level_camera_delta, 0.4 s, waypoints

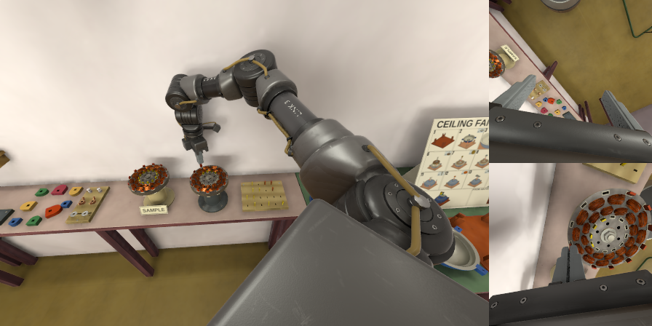R -179 506 559, 1 100 0, 56 0 -83, 2. L -554 194 110, 0 100 0, -69 0 -72, 110. Base. Head -46 43. Camera 692, 0 68 73, 100 0 0

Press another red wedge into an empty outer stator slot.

R501503501500500500501 L500500500 B500500500
